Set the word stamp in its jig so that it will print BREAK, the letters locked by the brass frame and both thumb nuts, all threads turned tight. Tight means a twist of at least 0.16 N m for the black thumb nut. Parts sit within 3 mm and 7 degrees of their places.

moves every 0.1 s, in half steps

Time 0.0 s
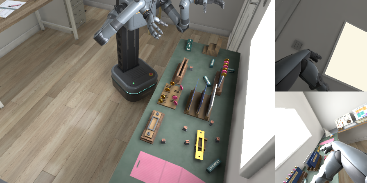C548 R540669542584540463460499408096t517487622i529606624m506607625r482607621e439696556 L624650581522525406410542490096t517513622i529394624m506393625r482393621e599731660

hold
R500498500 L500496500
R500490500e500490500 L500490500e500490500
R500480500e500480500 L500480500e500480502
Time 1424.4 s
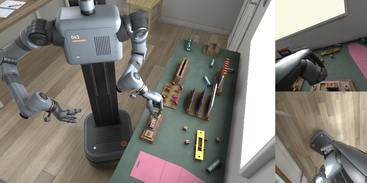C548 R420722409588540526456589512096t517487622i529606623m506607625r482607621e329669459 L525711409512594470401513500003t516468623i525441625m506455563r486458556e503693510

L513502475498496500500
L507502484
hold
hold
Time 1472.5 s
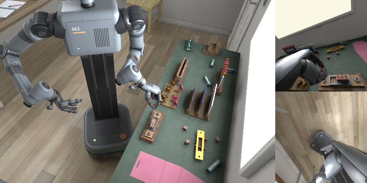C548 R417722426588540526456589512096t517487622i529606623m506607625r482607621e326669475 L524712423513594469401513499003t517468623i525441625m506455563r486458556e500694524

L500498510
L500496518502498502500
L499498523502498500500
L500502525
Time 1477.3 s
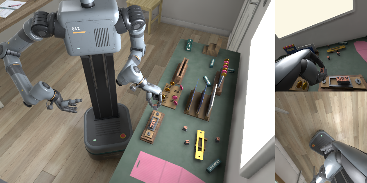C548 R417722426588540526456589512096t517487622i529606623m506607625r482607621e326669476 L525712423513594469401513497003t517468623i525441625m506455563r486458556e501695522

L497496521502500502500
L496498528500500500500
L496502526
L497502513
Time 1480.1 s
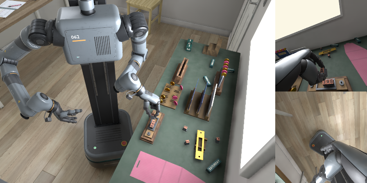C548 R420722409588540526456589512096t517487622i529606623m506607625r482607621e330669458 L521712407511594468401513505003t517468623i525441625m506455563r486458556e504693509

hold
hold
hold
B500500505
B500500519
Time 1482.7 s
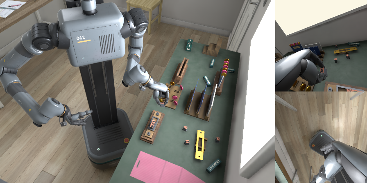C548 R434722407582540541455589504096t517487622i529606623m506607625r482607621e336669440 L535712427517594471402513484003t517468623i525441625m506455563r486458556e497691524

B500500480
L498500498 B500500461
R498500500 B500500448
B500500448
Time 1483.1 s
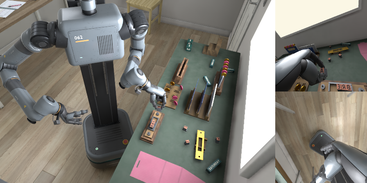C548 R426722408586540533455589509096t517487622i529606623m506607625r482607621e332669450 L529712418514594470401512493003t517468623i525441625m506455563r486458556e501691518

R498500500 B500500459
B500500478
hold
R504500499 L504500501
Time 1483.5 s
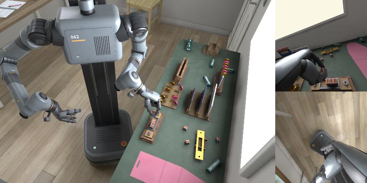C548 R419722409588540525456589513096t517487622i529606623m506607625r482607621e329669460 L523712411511594469401513502003t517468623i525441625m506455563r486458556e504691512

L502500502
hold
hold
hold
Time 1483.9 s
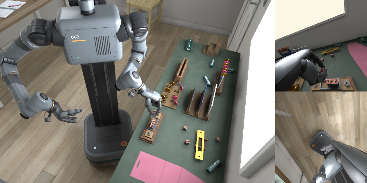C548 R420722409588540526456589512096t517487622i529606623m506607625r482607621e329669459 L523712412512594469401513501003t517468623i525441625m506455563r486458556e503691513

hold
L492498492500504500500
L482496484502506500500
L479498480500508500500
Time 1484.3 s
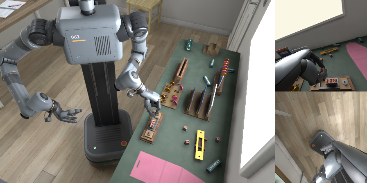C548 R420722409588540526456589512096t517487622i529606623m506607625r482607621e329669459 L521711410511594469401513504003t517468623i525441625m506455563r486458556e503692511

L479502482498508500500
L487502489
hold
hold
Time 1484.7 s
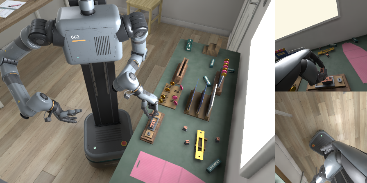C548 R420722409588540526456589512096t517487622i529606623m506607625r482607621e329669459 L518712407510594468401513507003t517468623i525441625m506455563r486458556e503693510

hold
B500500505
B500500519
B500500538
L502500502 B500500551
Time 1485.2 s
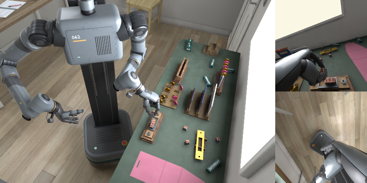C548 R424722408587540530456589510096t517487622i529606623m506607625r482607621e331669453 L522712411512594469401513502003t517468623i525441625m506455563r486458556e502693513

R504500499 B500500551
B500500540
B500500521
R496500501
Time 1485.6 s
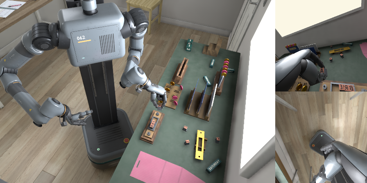C548 R434722407582540541455589504096t517487622i529606623m506607625r482607621e336669439 L531712422515594470401512489003t517468623i525441625m506455563r486458556e498693521

L498500498
hold
hold
hold
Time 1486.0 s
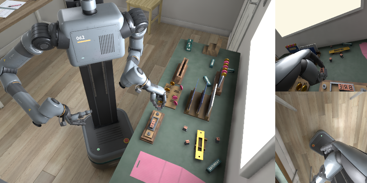C548 R433722407582540541455589505096t517487622i529606623m506607625r482607621e335669440 L531712422515594470401513490003t517468623i525441625m506455563r486458556e498693520

hold
L500500502
L507498511500498500500
L513496520502494502500
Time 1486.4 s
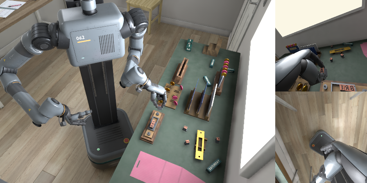C548 R433722407582540540455589505096t517487622i529606623m506607625r482607621e335669440 L532712423515594471401512489003t517468623i525441625m506455563r486458556e498692521

L514498524502492500500
L514502524500492498500
L508502517
hold
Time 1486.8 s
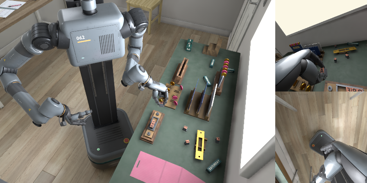C548 R433722407582540540455589505096t517487622i529606623m506607625r482607621e335669440 L534712427517594471402513485003t517468623i525441625m506455563r486458556e497691524

L500500500
hold
B500500498
B500500489
B500500471
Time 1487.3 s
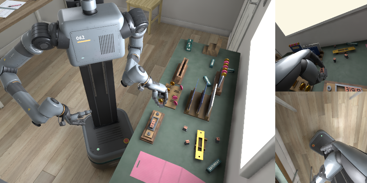C548 R432722407583540539455589505096t517487622i529606623m506607625r482607621e335669441 L533712425516594471402513486003t517468623i525441625m506455563r486458556e497691523

R498500500 B500500454
L498500498 B500500447
B500500453
B500500469
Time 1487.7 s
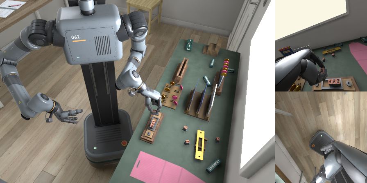C548 R420723409588540526456589512096t517487622i529606623m506607625r482607621e330669457 L523712412512594469401513501003t517468623i525441625m506455563r486458556e502691515

B500500488
R504500499 L504500501
hold
hold
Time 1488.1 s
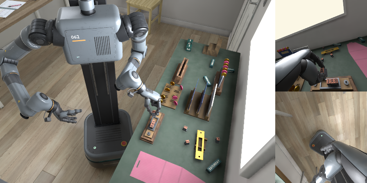C548 R420723409588540525456589512096t517487622i529606623m506607625r482607621e329669459 L523712412512594469401513502003t517468623i525441625m506455563r486458556e503691513

L498500500
hold
hold
L502500498
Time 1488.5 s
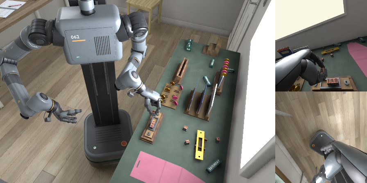C548 R420723409588540526456589512096t517487622i529606623m506607625r482607621e329669459 L522712412512594469401513502003t517468623i525441625m506455563r486458556e503691514

L508498488500498500500
L514496478
L514500472500498502500
L515504474500496500500
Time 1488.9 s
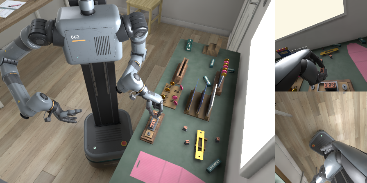C548 R420723409588540526456589512096t517487622i529606623m506607625r482607621e329669459 L525712407512594469401512500003t517468623i525441625m506455563r486458556e502693509

L511502483
hold
L500498500498500500500
hold
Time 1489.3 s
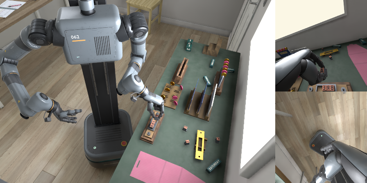C548 R420723409588540526456589512096t517487622i529606623m506607625r482607621e329669459 L526712405513594468401513499003t517468623i525441625m506455563r486458556e502694506

B499500500
B490500500
B475500500
B463500500
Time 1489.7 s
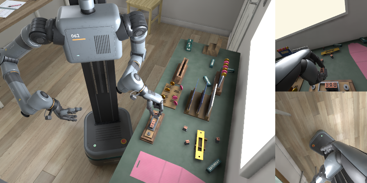C548 R419723415588540526456589513096t517487622i529606623m506607625r482607621e329669464 L525712411512594469401513499003t517468623i525441625m506455563r486458556e502694511

B461500500
B470500500
B486500500
hold
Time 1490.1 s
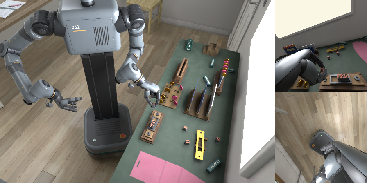C548 R417722428588540525456589512096t517487622i529606623m506607625r482607621e326669477 L523711424513594468401513499003t517468623i525441625m506455563r486458556e499694524

hold
hold
hold
hold
